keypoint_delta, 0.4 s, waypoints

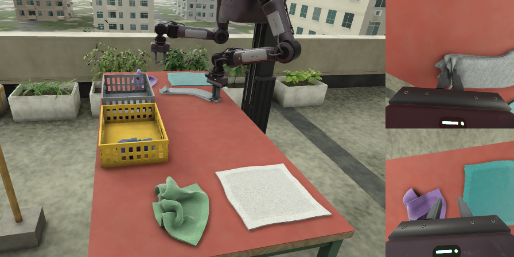R -182 489 1806, -3 99 10, 98 1 20, 39. L 155 576 1475, -1 100 0, -68 -1 73, 11. Base. Camera 1391, 2 47 88, 100 -5 0

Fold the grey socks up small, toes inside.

R500500500500500500500500500 L497504504504499496497499503 B500500500
